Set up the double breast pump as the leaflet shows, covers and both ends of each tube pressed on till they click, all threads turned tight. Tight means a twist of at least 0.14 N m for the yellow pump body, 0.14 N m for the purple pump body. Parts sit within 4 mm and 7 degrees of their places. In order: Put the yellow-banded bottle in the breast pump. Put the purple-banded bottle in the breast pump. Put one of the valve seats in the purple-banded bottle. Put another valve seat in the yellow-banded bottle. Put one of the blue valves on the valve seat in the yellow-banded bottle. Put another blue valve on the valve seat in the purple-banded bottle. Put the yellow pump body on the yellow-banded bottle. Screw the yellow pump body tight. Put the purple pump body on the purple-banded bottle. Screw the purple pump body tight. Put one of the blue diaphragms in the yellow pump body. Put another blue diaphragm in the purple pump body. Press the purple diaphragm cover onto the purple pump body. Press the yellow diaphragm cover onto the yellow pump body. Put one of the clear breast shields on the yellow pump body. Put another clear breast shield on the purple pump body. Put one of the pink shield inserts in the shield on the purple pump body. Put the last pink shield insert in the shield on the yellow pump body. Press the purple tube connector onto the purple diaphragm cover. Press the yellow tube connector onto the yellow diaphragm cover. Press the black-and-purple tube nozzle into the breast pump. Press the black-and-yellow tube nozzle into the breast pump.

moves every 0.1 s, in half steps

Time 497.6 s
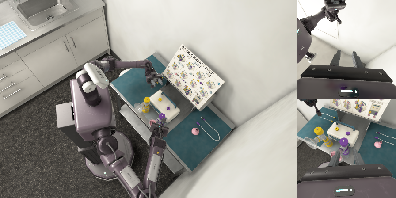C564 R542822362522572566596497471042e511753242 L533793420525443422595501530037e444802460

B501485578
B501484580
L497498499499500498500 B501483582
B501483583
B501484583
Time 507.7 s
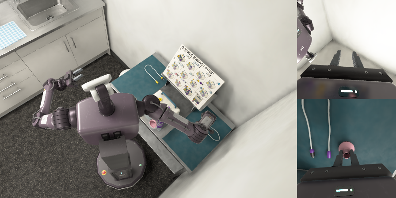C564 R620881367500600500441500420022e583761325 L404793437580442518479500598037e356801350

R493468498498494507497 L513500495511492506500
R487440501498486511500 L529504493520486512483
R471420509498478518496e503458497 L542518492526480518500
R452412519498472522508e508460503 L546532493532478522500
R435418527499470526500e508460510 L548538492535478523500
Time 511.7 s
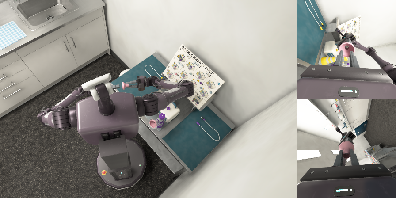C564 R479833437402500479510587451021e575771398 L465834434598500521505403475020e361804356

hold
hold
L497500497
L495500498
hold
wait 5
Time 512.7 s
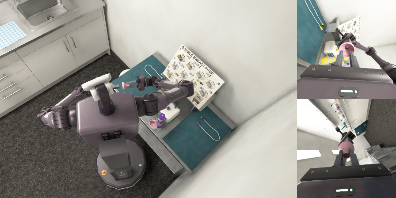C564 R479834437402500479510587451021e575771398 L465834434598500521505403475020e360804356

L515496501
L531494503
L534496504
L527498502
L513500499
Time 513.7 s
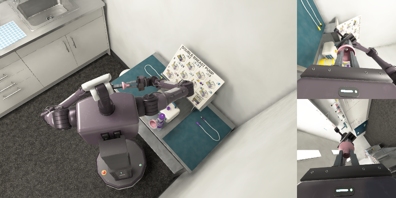C564 R479833437402500479510587451021e575771398 L472833436598500521505403474020e365806359

hold
hold
hold
hold
R499498498500500500515
hold
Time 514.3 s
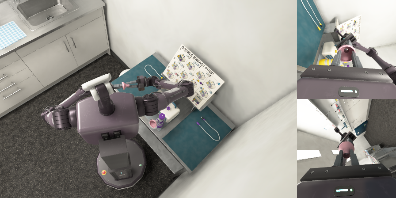C564 R479833437402500479510587451021e575771398 L472833436598500521505403474033e365806359

hold
hold
hold
hold
R501500497 L492500497
R520500501 L469500491501500502500
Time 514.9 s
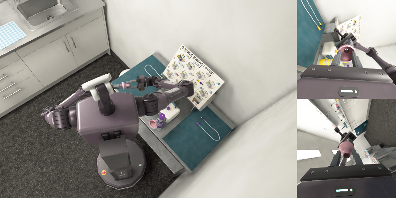C564 R479834437402500479510587451036e575771398 L472833436598500521505403474033e364805359

R543498505 L449496484503498503500
R559496509 L458488469512494508500
R566494511 L481480456523490515500
R562496510 L505474451527490520500
R550500506 L518472452528490521500
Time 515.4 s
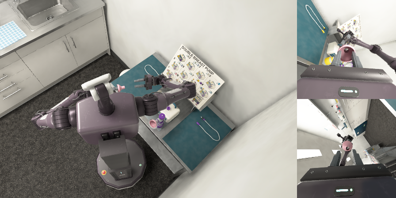C564 R493833440402500480510587451036e578769395 L464831429596506527516408464033e354801348

R527502504 L523474455526490522500
L525476454526490522500
L527480453526492522500
L526482451524494523500
L527488449525494525500
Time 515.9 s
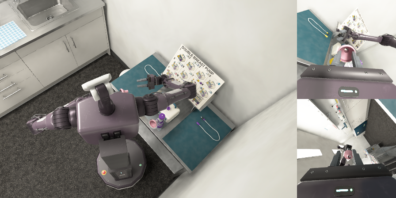C564 R498834441402500479510587451036e579769395 L471824416591519538538426445033e351798341

L530494450525494525500
L530500450523494525500
L529506448523496525500
L527514449524496527500
L526520451524498527500
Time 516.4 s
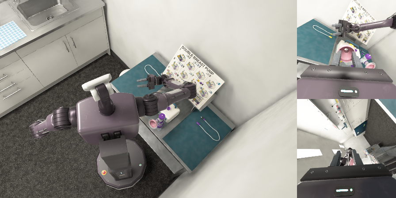C564 R498834441402500479510587451036e579769395 L481825401581532549559455433033e355803334

L527524453522498528500
L527526453522498528500
L528528455520500529500
L530528461520500529500e546530502
L528522472516500524500e532522578
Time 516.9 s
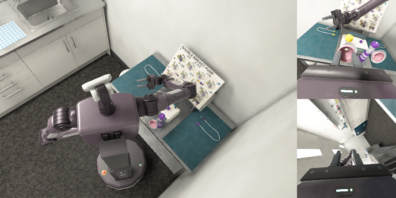C564 R498834441402500479510587451036e578769395 L489832390570543557568486428033e366811329

L521520483512500519500e527508640
L512520491508500516500e532496642
L504514494506500510500e527494586
L502506495e515498533
R499496492 L502500493501500502500e506500510
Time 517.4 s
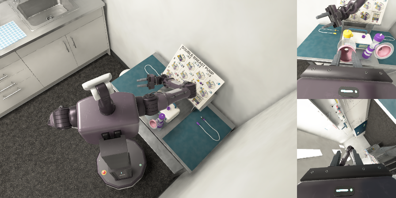C564 R498834442402500479510587451036e578769395 L493837388565547560568499427033e372812355

Le502500506
hold
hold
hold
hold
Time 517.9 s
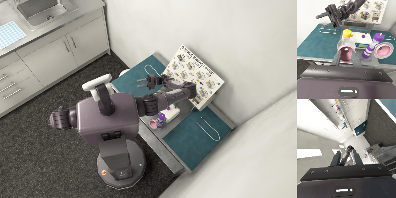C564 R498834441402500479510587451036e578769395 L493837388564547560568500427033e373812355

hold
hold
hold
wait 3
L507506506501502497500
L517514515
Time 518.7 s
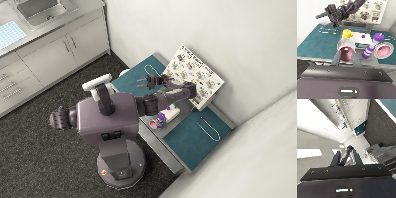C564 R498834441402500479510587451036e578769395 L493837388565547560568500427033e373812356

L520516518
L519514516
L515510511
L512506508
L507504506
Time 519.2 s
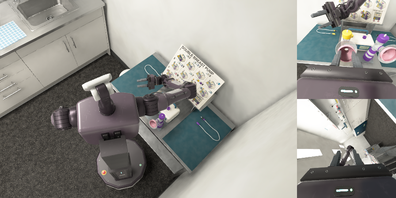C564 R499834441402500479510587451036e578769395 L499841393565546560568499427033e377813359

L506500504
L506498504498500501500
L507496506497500503500
L507494506495500504500e511496522
L507494506495500504500e509492529
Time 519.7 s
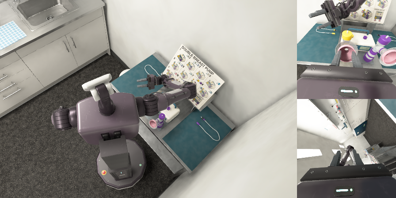C564 R498834441402500479510587451036e578769395 L501841395564549559568499427033e379812361

L508498505e510492526
L506502504499500503500e508494521
L506504504e507496512
L508504503
L508506505
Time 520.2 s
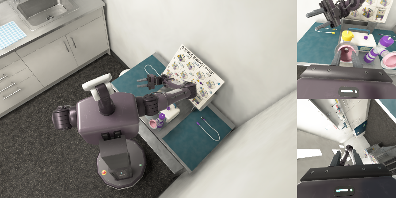C564 R498834441402500479510587451036e578769395 L503841397563551558568499427033e381811366

L509508507
L507506506
L503504501
L503504501
hold
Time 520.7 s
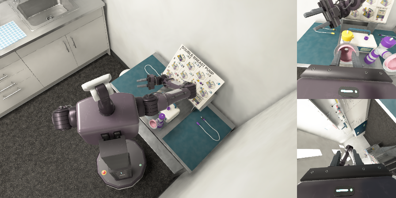C564 R498834441402500479510587451036e578769395 L505843399564551558568499427033e383812366

hold
hold
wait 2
L497504497502500499500
L493506492503500497500
L490506491503502497500
